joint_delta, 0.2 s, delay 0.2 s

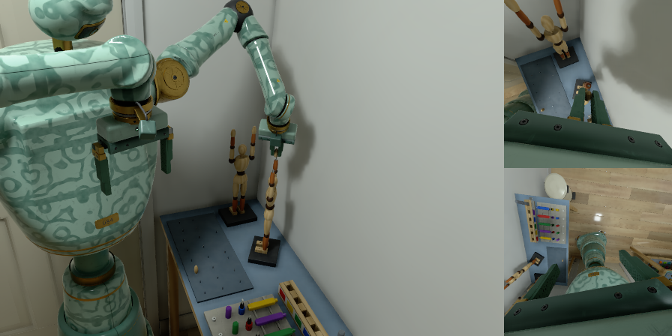R joints 123 17 -93 101 -94 109 -132, 348 -18 645, 0 1 -100, 0 -100 -1, 110. L joints 28 121 -68 126 98 -74 -12, 138 581 411, -23 30 -92, 79 61 0, 12. Torso joints 515. Base. Camera 965 -336 1080, -61 60 -51, 67 74 7

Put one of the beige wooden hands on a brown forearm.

R501500500499501501498500 L518502464479485522467488 T499 B500500500
